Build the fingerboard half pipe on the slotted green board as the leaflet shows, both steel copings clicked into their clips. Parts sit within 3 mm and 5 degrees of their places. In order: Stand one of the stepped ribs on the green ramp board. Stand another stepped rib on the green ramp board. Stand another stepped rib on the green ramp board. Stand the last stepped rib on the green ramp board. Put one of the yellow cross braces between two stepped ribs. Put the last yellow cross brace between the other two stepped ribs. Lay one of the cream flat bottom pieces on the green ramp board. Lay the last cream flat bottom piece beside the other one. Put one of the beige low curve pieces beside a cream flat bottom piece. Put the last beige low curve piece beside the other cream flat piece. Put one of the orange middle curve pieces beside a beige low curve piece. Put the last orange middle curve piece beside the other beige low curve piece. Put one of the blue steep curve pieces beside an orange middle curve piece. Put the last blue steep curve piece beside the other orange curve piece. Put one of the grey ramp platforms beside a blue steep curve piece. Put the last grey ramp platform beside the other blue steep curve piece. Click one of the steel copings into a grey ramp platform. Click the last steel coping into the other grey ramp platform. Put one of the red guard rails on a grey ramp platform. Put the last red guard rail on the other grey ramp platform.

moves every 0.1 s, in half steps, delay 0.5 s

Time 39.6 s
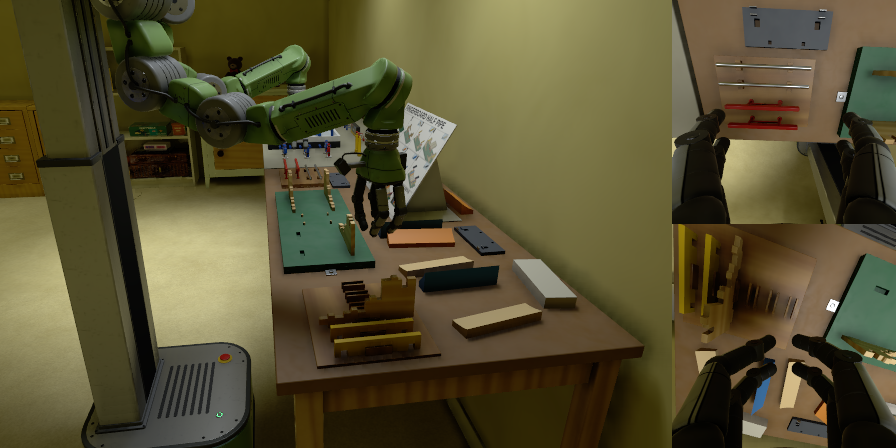C522 R520581460499600500456499590017t519484646i518517646m482517646r482483646e447536484 L468580648500600500517500401126t518574647i518426647m482426647r482574647e406536606

R499510499
hold
hold
R497498500499500499500
hold
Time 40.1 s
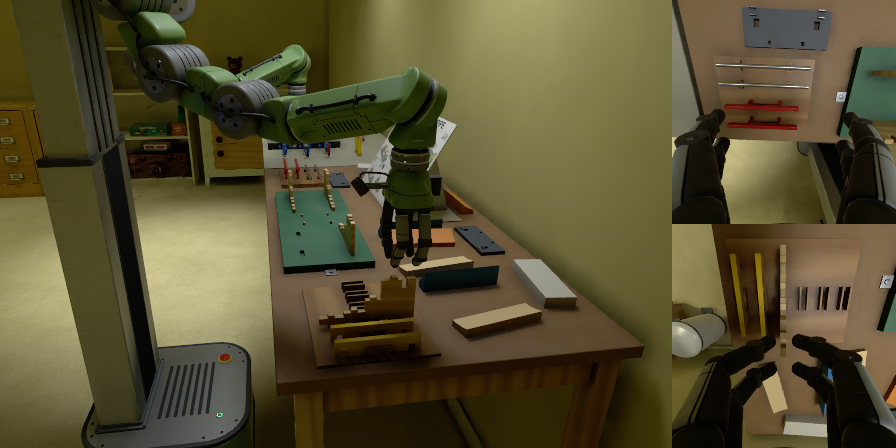C522 R527584434499600501483499599017t519484646i518517646m482517646r482483646e459528469 L468580647500600500517500401126t518574647i518426647m482426647r482574647e406536606

hold
R500498500
hold
R499504501e504512498
R496516502500502500500e501516499
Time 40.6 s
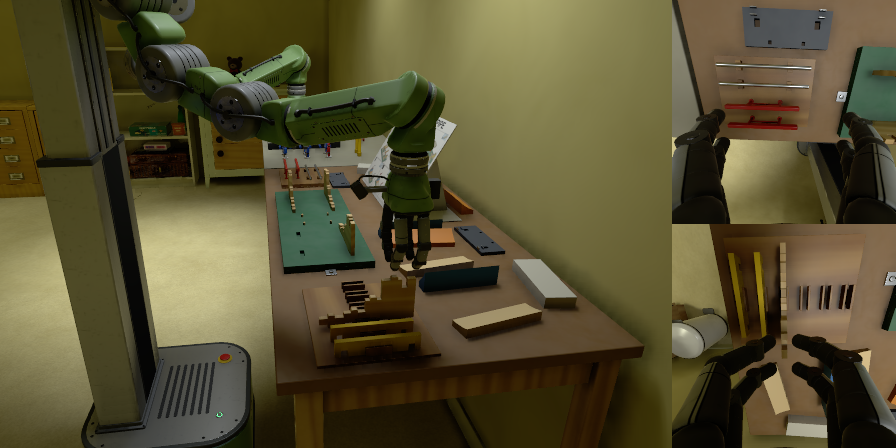C522 R527584434500600500484500599017t519484646i518517646m482517646r482483646e459529469 L468580648500600500517500401126t518574647i518426647m482426647r482574647e406536606

R496526502e500510500
R497530500
R496532502
R497526500
R499516501
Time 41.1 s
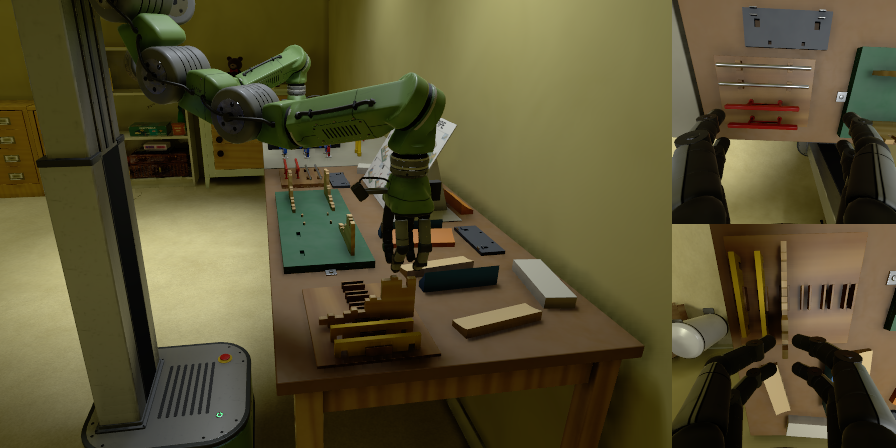C522 R527586434500600500484500599017t519484646i518517646m482517646r482483646e459530469 L468580648500600500517500401126t518574647i518426647m482426647r482574647e406536606

R499508501
hold
R497500500
hold
hold
